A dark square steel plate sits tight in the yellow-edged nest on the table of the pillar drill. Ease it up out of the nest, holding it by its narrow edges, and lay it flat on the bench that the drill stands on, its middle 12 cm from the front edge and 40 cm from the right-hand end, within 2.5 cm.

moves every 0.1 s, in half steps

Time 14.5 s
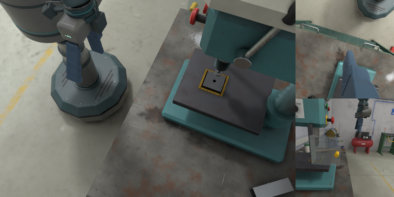C565 R465634344500600499540501592090e422519414

R498498504
R504500506498500500500
R515504509496498498500
R535514516492496496500
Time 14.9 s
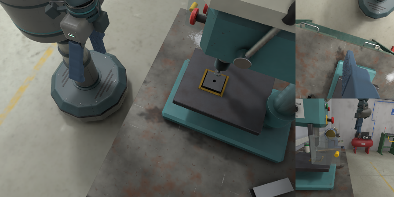C565 R467635345501600498539502592090e422519414

R553526523486494497480
R574538530482492495500
R586542533479490491500
R592544533479490485500
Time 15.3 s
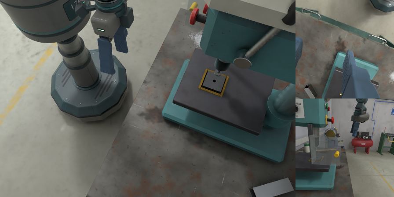C565 R482643351505599486534512593070e428520417

R592544533479492483500
R594544531481494479500
R598544529481494475500
R598546527484494471500
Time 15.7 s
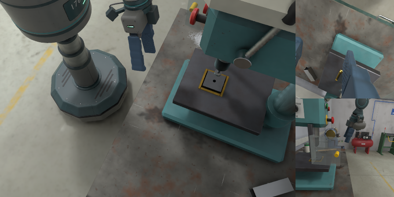C565 R502652356520594473532519593070e437523418

R599544525486496469500
R597542521490498464500
R597540521492498462500
R589538513496500460500
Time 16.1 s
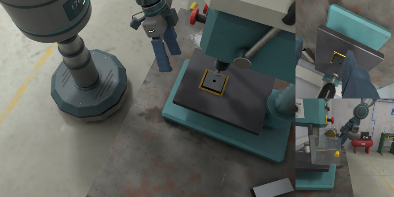C565 R521661360541585468534517592070e446529416

R583534510500502460500
R574528506504502460500
R568522502508502460500
R558518497508502464500
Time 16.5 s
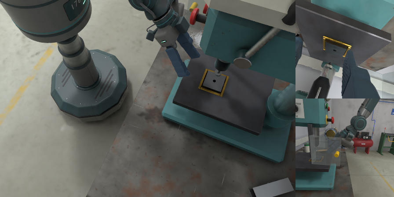C565 R536667361562573470539504592070e454538412

R548514491510502465500
R534508490509502474500
R520504493507502482500
R510500497501500490500
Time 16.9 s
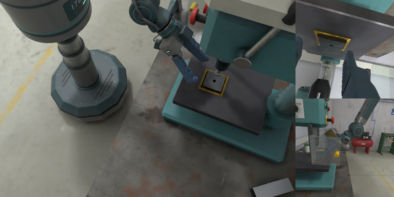C565 R543669359572564473540493591070e458545407

R502498500500500494500
R500498502500500498500
R498498502
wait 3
R498496504
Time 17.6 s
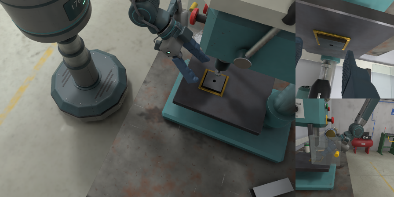C565 R543669359573563474540492592070e458546406

R496494504
hold
hold
hold
R510502497
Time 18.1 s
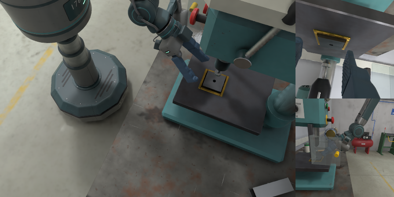C565 R543669360573563474540492592070e458545406

R522506495
R539514488
R551518483
R551520481500500498500
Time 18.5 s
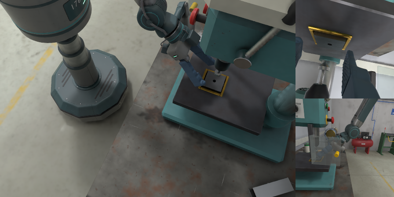C565 R550672357573563474539492592070e462550405

R541516484
R525512487
R516512491
R508510494
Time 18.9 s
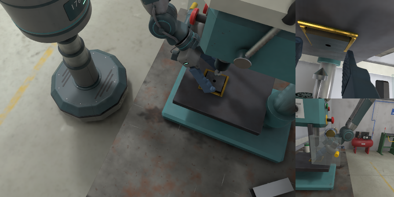C565 R556675354573563474539492592070e465556403

R504510496
hold
R498500502
hold
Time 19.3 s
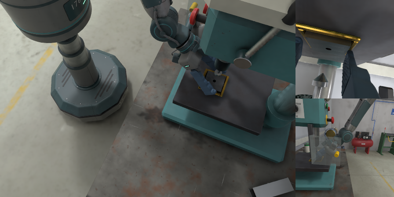C565 R557677353574562474539492592070e466558403

R498498502500500500479
hold
hold
R500500506
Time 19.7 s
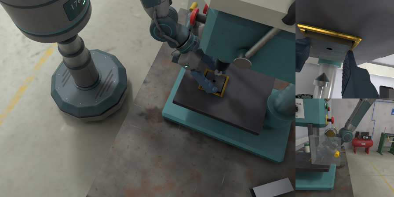C565 R557676353573562473539492592059e466558403

hold
hold
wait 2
R500494504
R500486504
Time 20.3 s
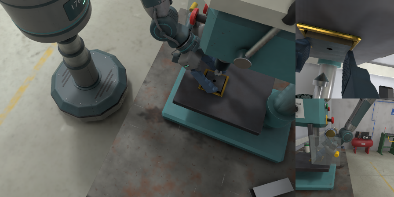C565 R557676353573563474539492592059e466558403

R500478504
R498472502
R492474504
R484476509
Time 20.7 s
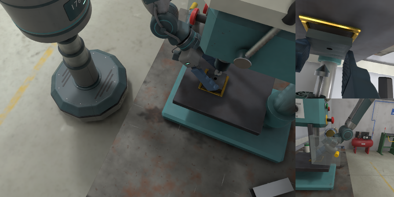C565 R557673353573563474539492592059e465555404

R471482514
R457488520
R443494525
R441494525
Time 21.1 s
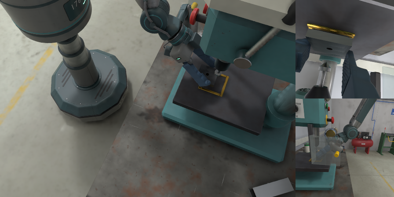C565 R549671356574562474539492592059e461550405

R453496523
R469496516
R484496509
hold
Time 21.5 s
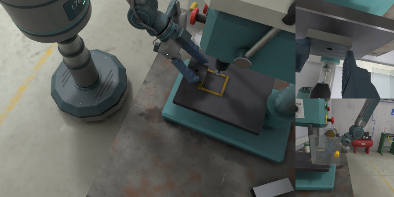C565 R542671359574562474539492592059e459547405

hold
hold
R494496494498502500500
R485494483
R470494462498504500500
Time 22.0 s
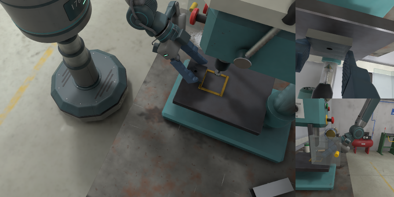C565 R541671358573562473540492591059e458547404

R459492440500508500500
R446494423500510500500
R439494411498512500500
R433498405498514500500
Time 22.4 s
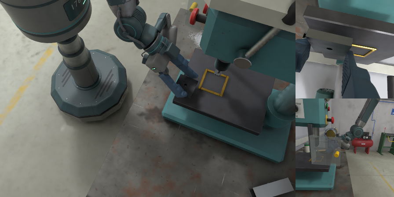C565 R531671343572562469545492589059e452547397

R435500405498516500500
R435504405500516500500
R435510407498518502500
R437518407498520500500
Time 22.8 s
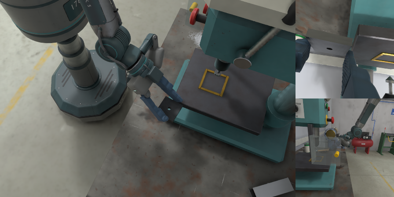C565 R519672324568563462555492583059e445550388

R439532413498522500500
R442548419500524500500
R446562425498524500500
R452576434498524502500
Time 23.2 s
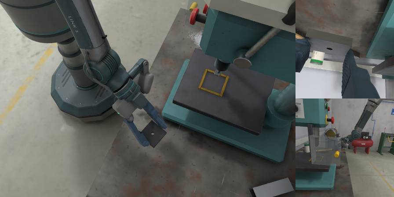C565 R507682306562562452567492574059e442559379

R461586446498522502500
R468592458500516500500
R474592467
R479580477498504500500
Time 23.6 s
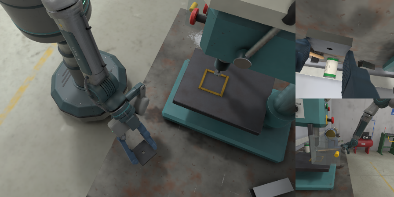C565 R500700296556562446574492567059e442576371

R485562487
R494542496
R498526500
R500516502
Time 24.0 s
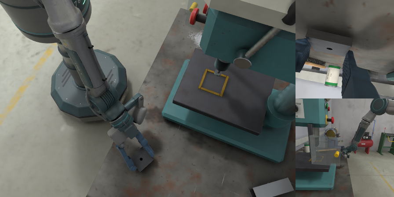C565 R499711294555562445575492566059e442586368

R500510504
R500504504
hold
R498498504
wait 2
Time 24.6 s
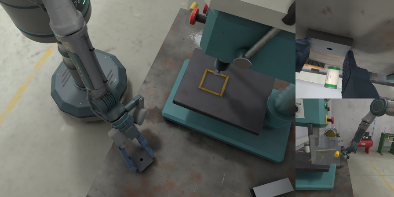C565 R499713294555562444575492566059e443587368

R498498504502500500515
hold
hold
hold
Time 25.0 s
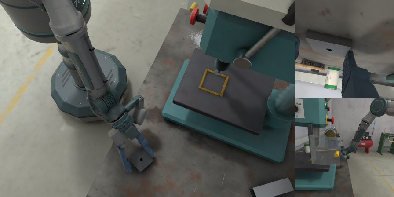C565 R499713294555563445575492566074e443587368

R500490504
R498480508
R495468514
R489460521
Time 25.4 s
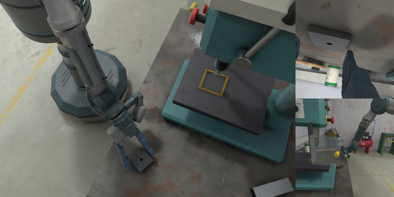C565 R498709295555562445575492566074e442584368

R478454533
R462444548
R451436557
R449434559
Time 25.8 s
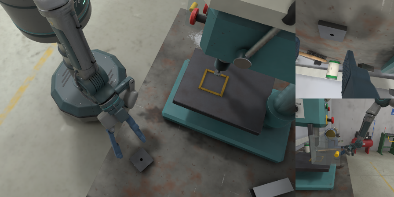C565 R491698305555562445575492566074e439572371

R459446548
R472462534
R483478519
hold
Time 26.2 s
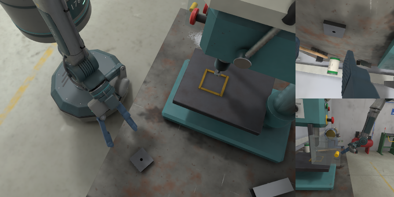C565 R486692310555562445575492566074e436562374

hold
hold
hold
R498496504
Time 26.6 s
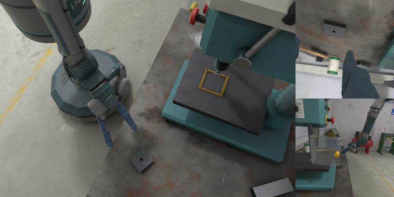C565 R486692310555563445575492566074e436562374

hold
hold
hold
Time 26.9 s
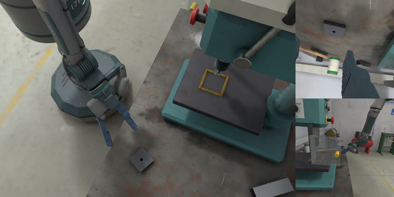C565 R485692311555563445575492566074e436562374

hold
hold
hold
hold
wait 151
done
